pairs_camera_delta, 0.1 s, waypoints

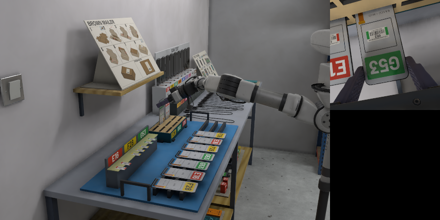R -16 -35 1768, -81 40 43, -34 27 -90, 71. Camera 632, -1 -96 -28

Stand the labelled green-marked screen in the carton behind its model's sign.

position x=+0 y=+6 z=+1 rotation rx=+0.3 ry=-0.3 rz=+0.0 grip=-3
